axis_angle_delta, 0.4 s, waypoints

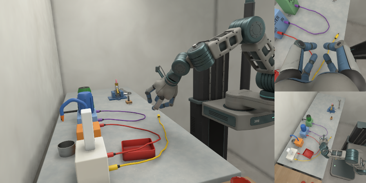R -23 -434 132, -67 -14 -73, 36 80 -48, 36, tips 0 -28 157, 27 0 158, 0 28 157, -27 0 157. Base. Camera 810 -819 391, -92 33 -21, 34 94 -6

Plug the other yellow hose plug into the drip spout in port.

position: -10.7 6.3 -2.9; rotation: 0.00 0.00 -1.00 28.4; gripper: 3.7; thumb: 0.0 0.0 0.0; index: 0.0 0.0 0.0; middle: 0.0 0.0 0.0; ring: -0.1 0.0 0.0
base: 0.0 0.0 0.0
